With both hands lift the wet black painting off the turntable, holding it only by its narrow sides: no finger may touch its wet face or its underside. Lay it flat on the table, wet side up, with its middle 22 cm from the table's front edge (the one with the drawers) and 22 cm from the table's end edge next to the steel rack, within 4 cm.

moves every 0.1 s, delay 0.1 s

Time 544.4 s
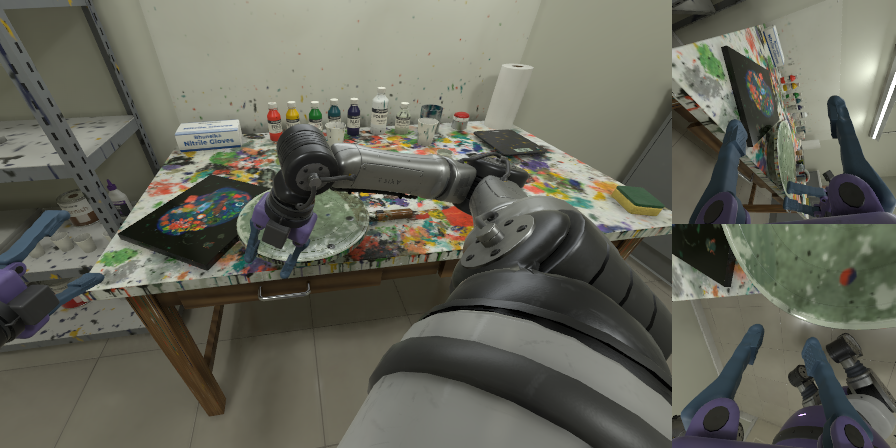C538 R469594339463593508591537480050e563566356 L401577331502510599501401510100e411606205

R501510503501500502500
R501516505501499504500
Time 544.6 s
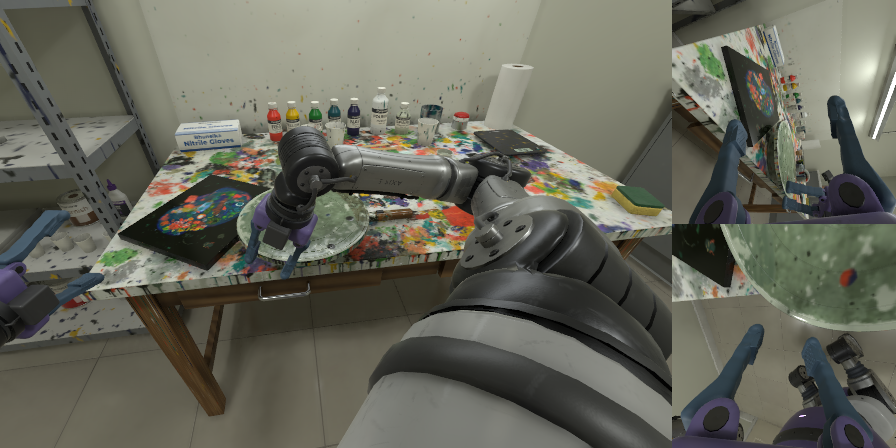C538 R469596339462592508590539480050e565565356 L401577331502510599501401510100e411606205

R501519507501500506500
R501517511501501506500
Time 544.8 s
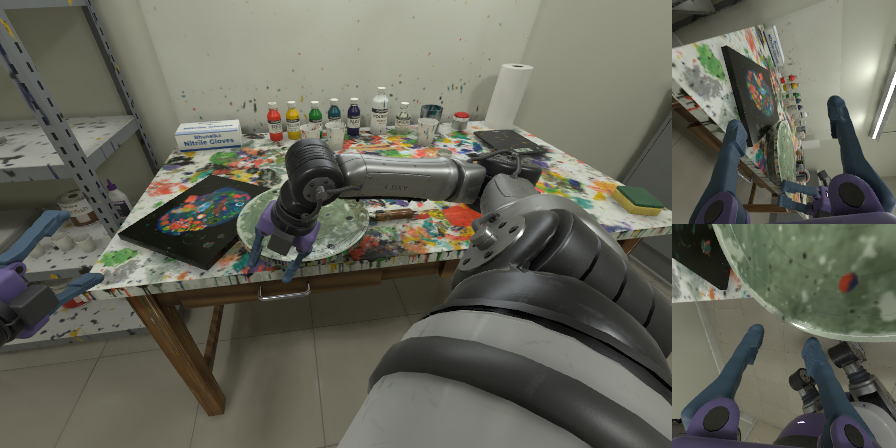C538 R469601341458590509588543481050e569563355 L401577331502510599501401510100e411606205

R501511515502502506500
R499505521502504506500
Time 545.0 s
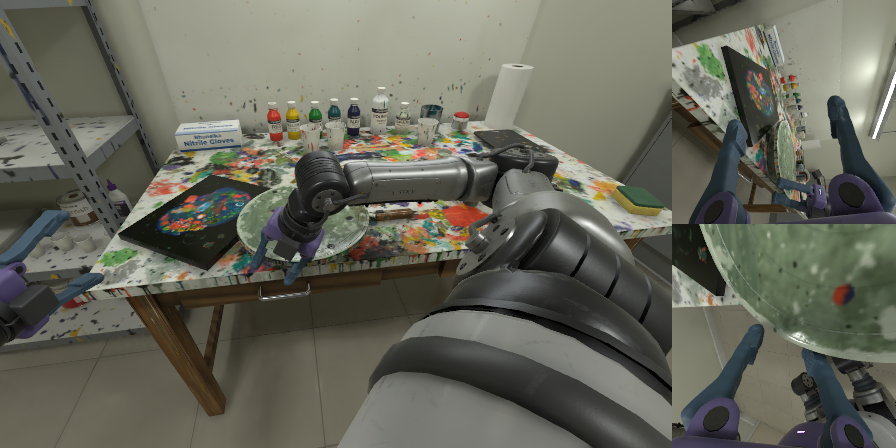C538 R469603344454588510586547480050e573559354 L401577331502510599501401510100e411606205

R498502528501507504500
R498501534500509502500
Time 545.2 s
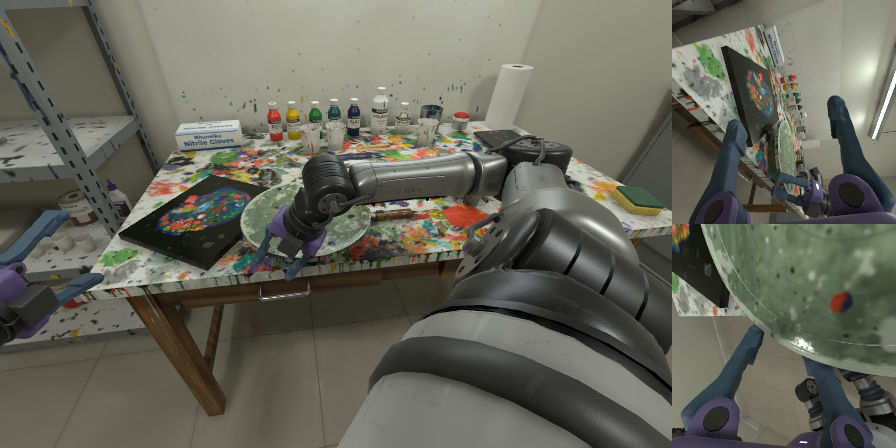C538 R469604350452586514583550477050e575557353 L401577332502510599501401510100e411606205

R499500538500510501500
R501500540500511501500
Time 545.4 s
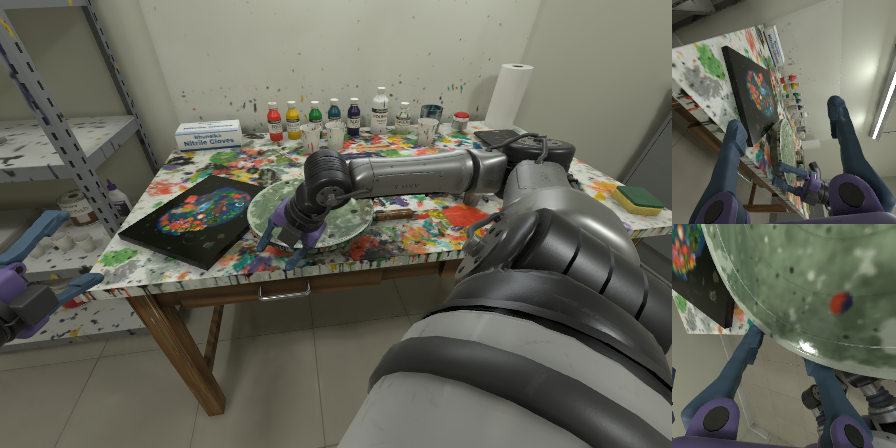C538 R468604358452586517581551471050e575556353 L401577331502510599501401510100e411606205

R502500542501512501500
R504500543501512500500
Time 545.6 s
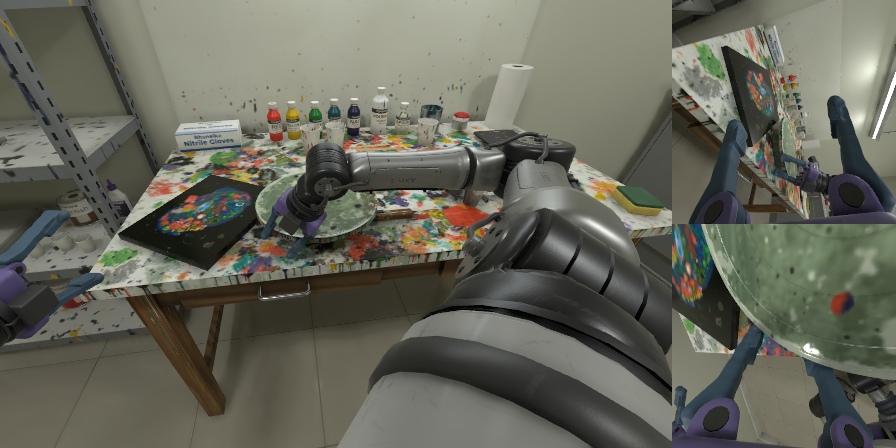C538 R469604368453586522578552464050e575556353 L401577331502510599501401510100e411606205

R506500543500512500500
R507499543500512500500
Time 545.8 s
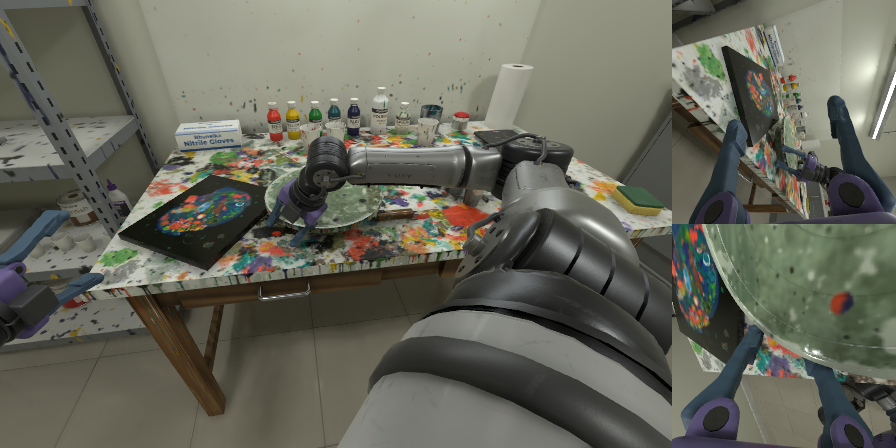C538 R470604377455586526574551457050e574557353 L401577331502510599501401510100e411606205

R509499542500512500500
R511500541501512500500
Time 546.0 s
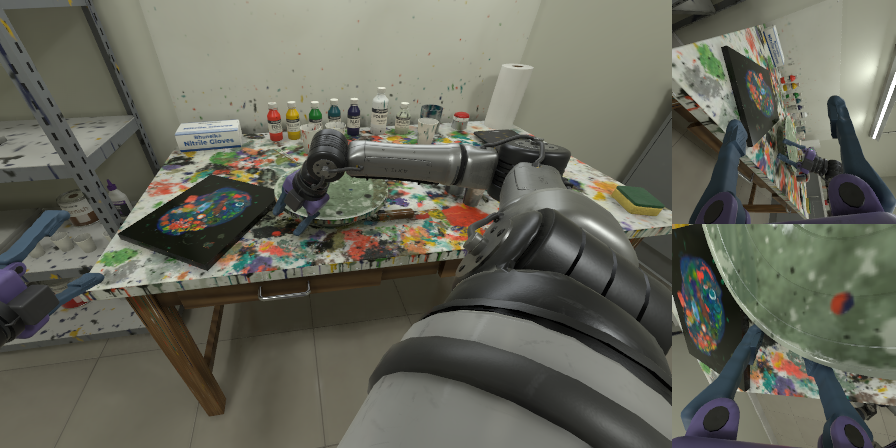C538 R472604387458586529570551450050e573558354 L401577331502510599501401510100e411606205

R512500541501512500500
R514500541500513500500
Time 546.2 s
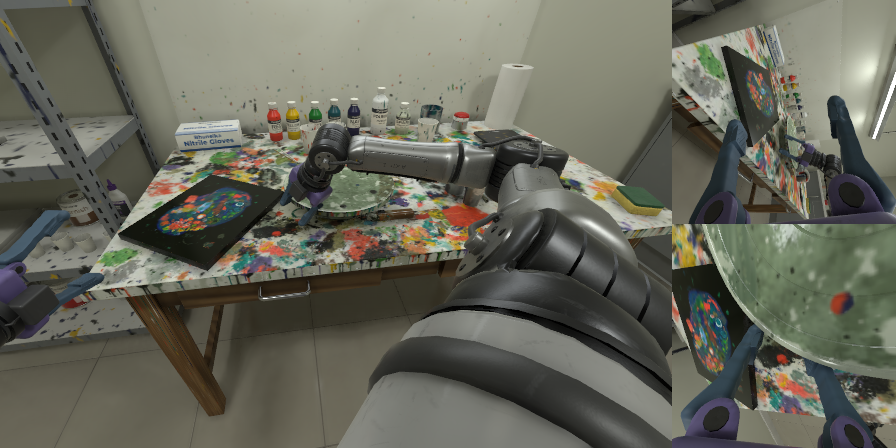C538 R475604396461586534565551444050e573559354 L401577331502510599501401510100e411606205

R515500540500513500500
R516500538501513500500
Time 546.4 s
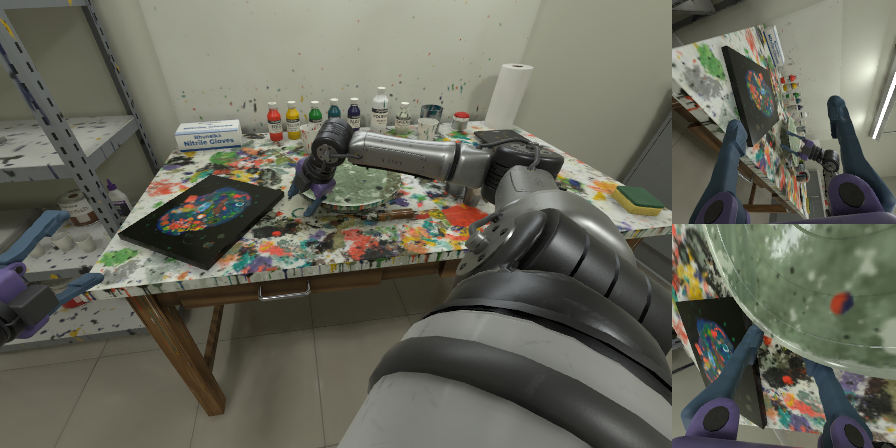C538 R478604405465586537559551437050e572560354 L401577331502510599501401510100e411606205

R516500535501513500500
R515500531500512500500
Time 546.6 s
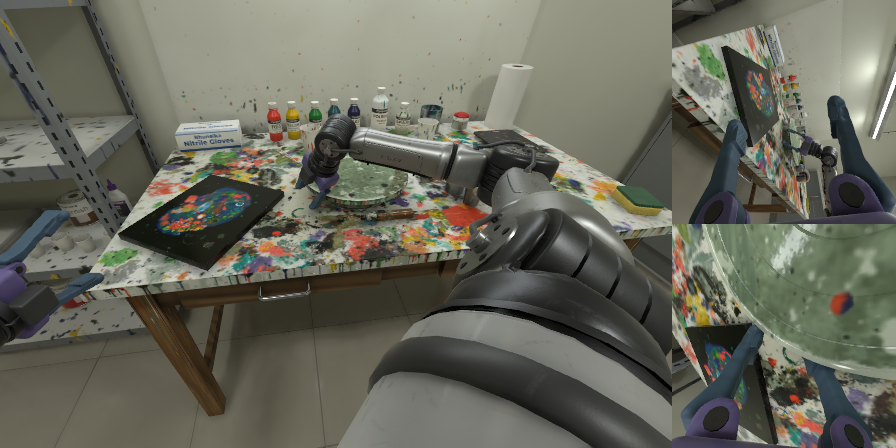C538 R482604413468586540552551432050e570561354 L401577331502510599501401510100e411606205

R513500527500511500500
R512501522501509499500
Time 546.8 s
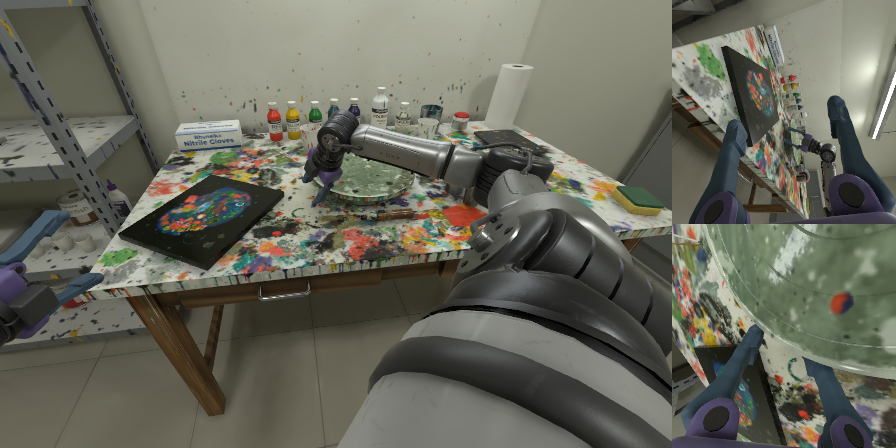C538 R484604419472586543546551427050e569563355 L401577332502510599501401510100e411606205

R511500518501508499500
R507498514500506500500
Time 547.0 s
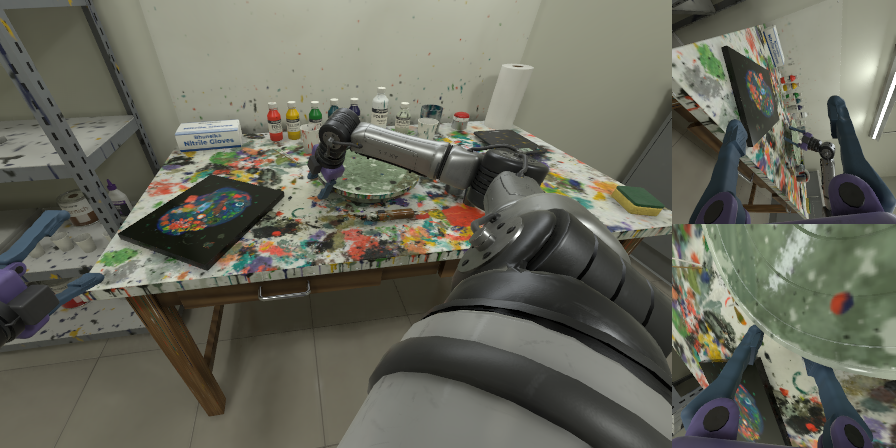C538 R487604423475586545542551425050e568564355 L401577332502510599501401510100e411606205

R502497509500505500500
R495490503501503500500
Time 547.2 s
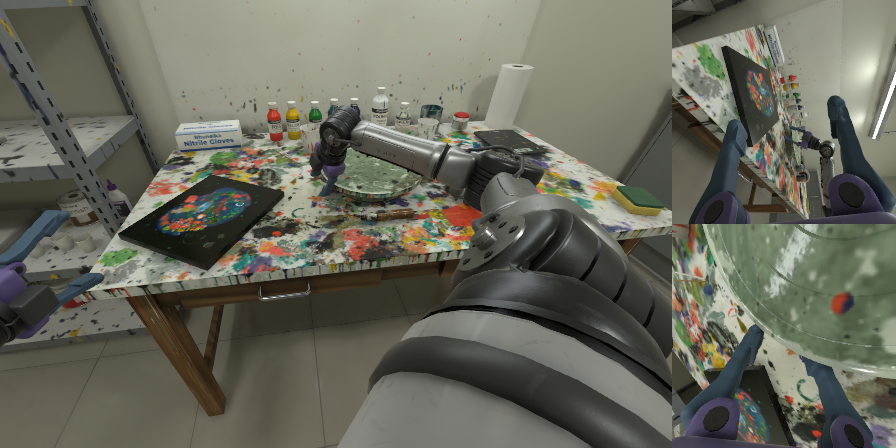C538 R487603425477586546539551423050e566564356 L401577331502510599501401510100e411606205

R487482496501502500540
R482472492500501500540
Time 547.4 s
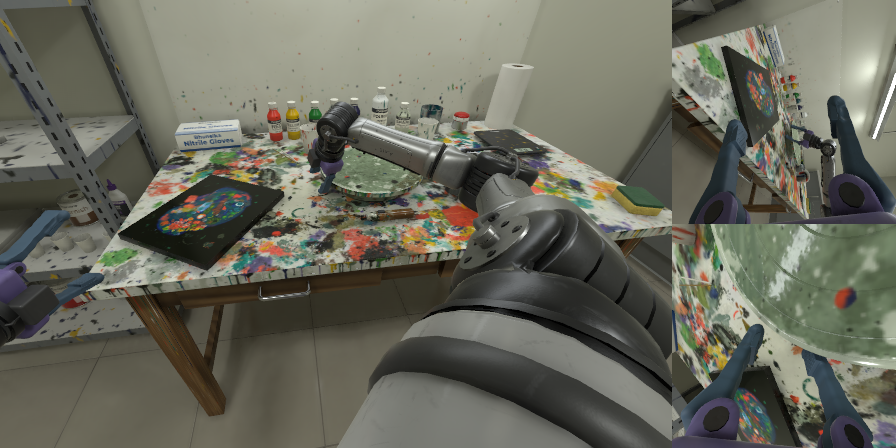C538 R485599425478586546538552423050e564565356 L401577331502510599501401510100e411606205

R482464488500500500540
R486461482500500500540
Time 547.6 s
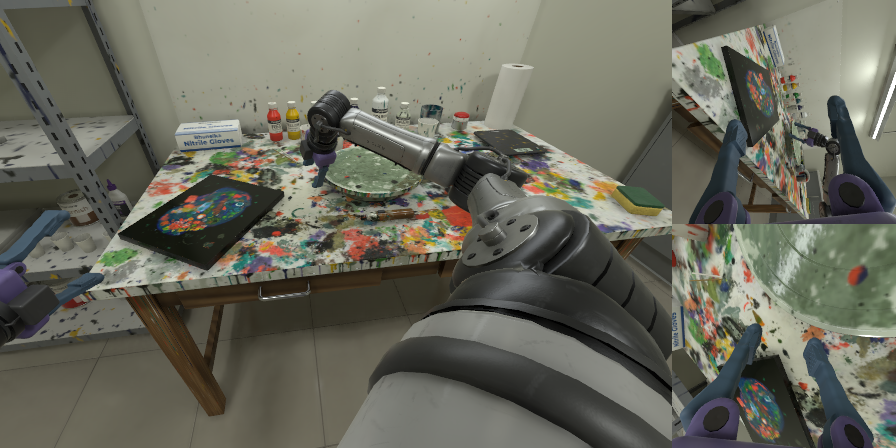C538 R481591422478586546537551423076e560565358 L401577331502510599501401510100e411606205

R491462475500500500524
R496467468
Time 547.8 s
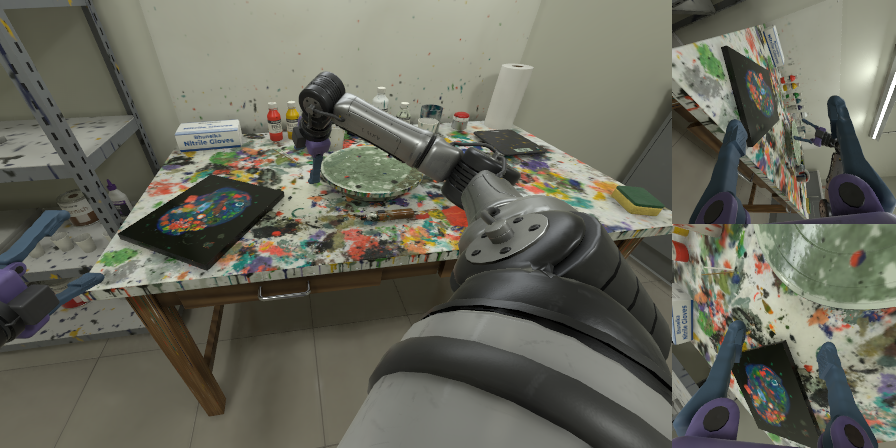C538 R479583417478586546537552423094e559564359 L401577332502510599501401510100e411606205

R500471465
R502479472
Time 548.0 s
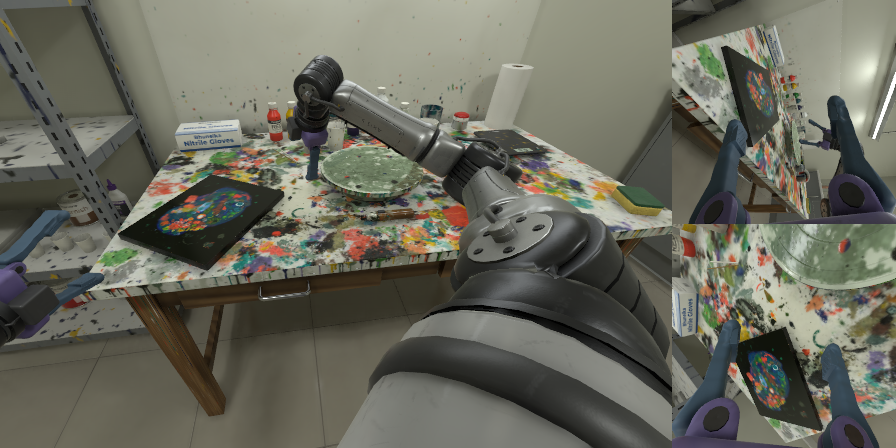C538 R479576409478585547537552423100e560562359 L401577332502510599501401510100e411606205

R502488482
R500495491
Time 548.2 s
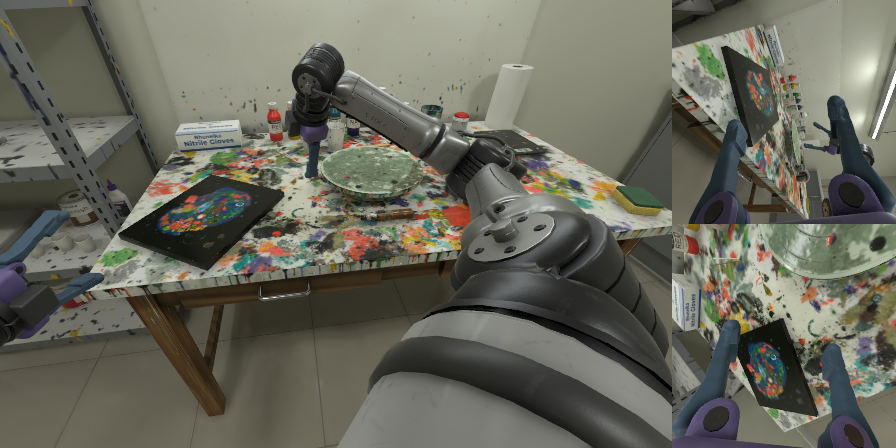C538 R479573405478585547537552423100e561561359 L401577332502510599501401510100e411606205

hold
R500500500
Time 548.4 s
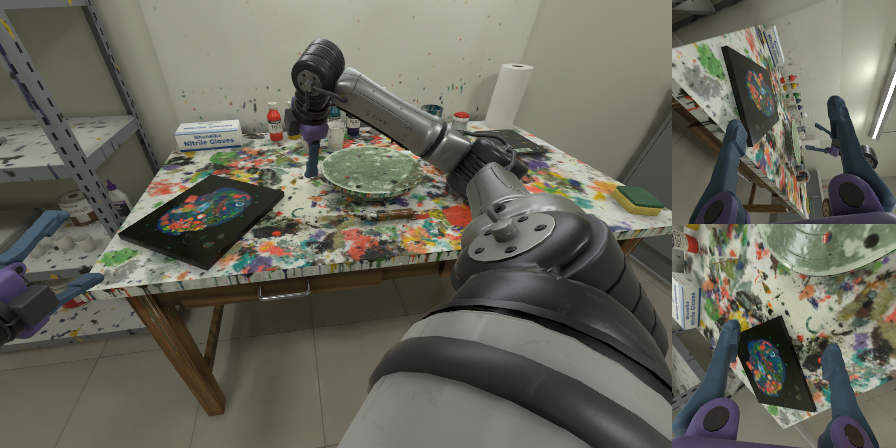C538 R479573404478586547537552423100e560561359 L401577331502510599501401510100e411606205

hold
hold
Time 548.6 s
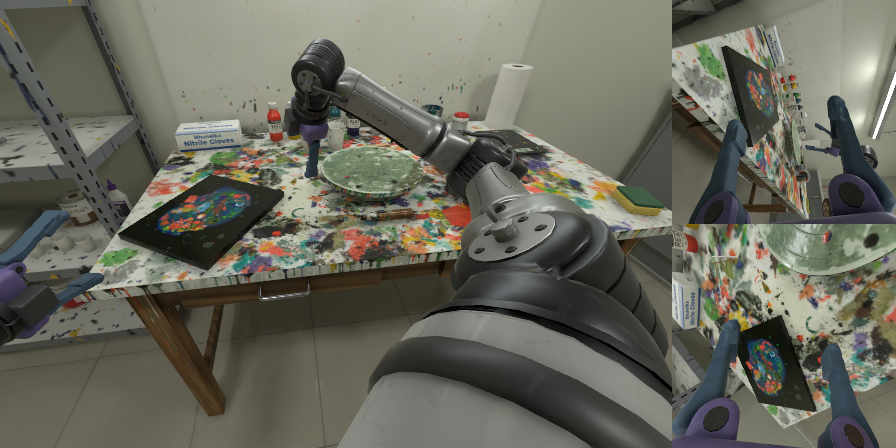C538 R479573404478586546537551423100e561561359 L401577331502510599501401510100e411606205

hold
hold
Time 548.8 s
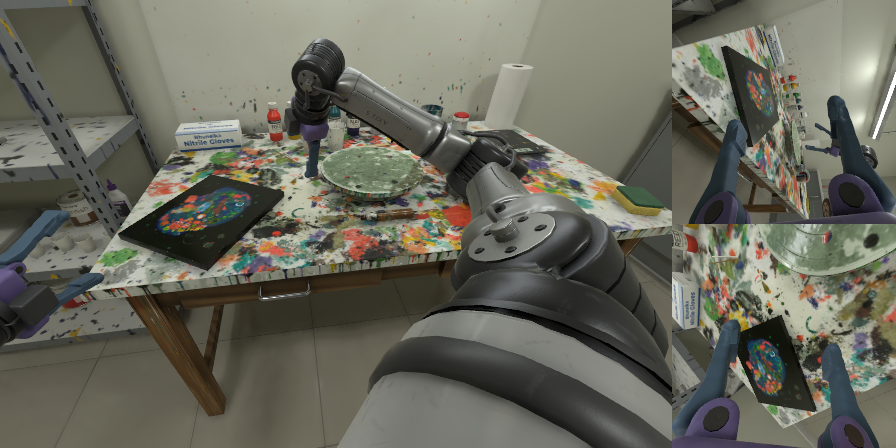C538 R479573404478586546537551423100e561561359 L401577331502510599501401510100e411606205

hold
hold
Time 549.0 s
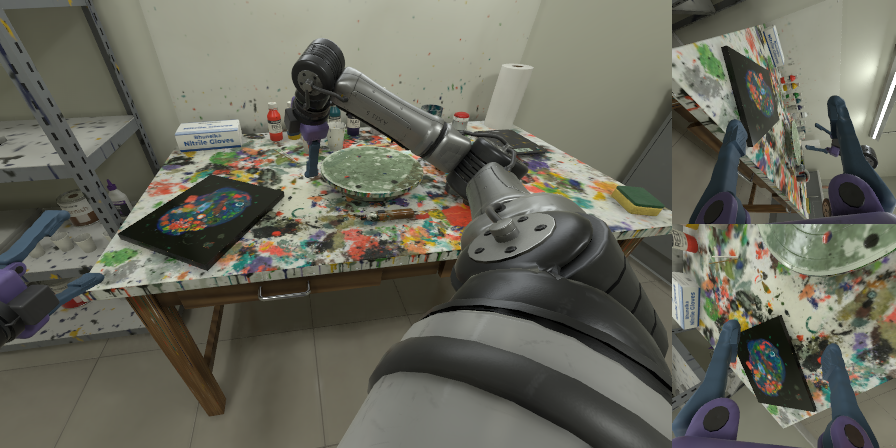C538 R479573404478586546537551423100e561561359 L401577331502510599501401510100e411606205

hold
hold
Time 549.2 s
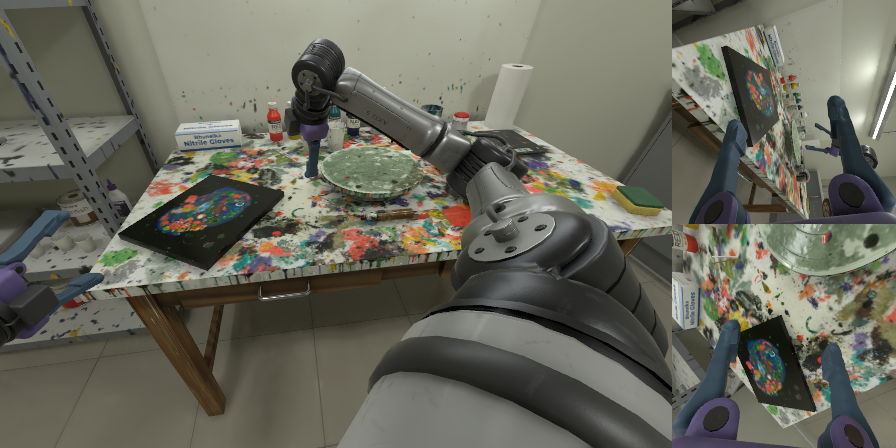C538 R479573404478586546537551423100e561561359 L401577331502510599501401510100e411606205

done
